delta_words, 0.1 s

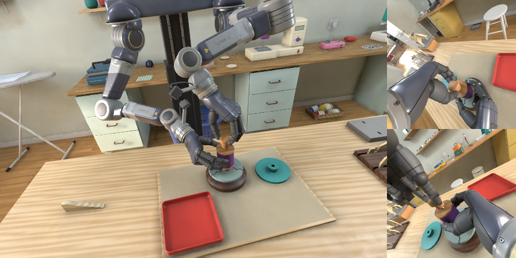R 50 438 470, 92 34 -19, -20 0 -98, 46, tips 17 17 124, 25 77 125, 7 78 125, -10 43 56, -22 41 51. L 55 366 469, 0 100 -1, -84 1 54, 26, tips 13 -25 124, 24 -66 125, 7 -67 126, -10 -43 56, -22 -42 51. Base. Camera 542, -6 57 82, 99 11 0

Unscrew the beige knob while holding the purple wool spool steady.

R down 2 tipaway 0 close 15t502543484i497476494m499478493r500500500l500500500 L left 1 down 1 away 1 tipaway 1 cw 3 open 3t501502500i500497500m500498500r500500500l500500500 B500500500
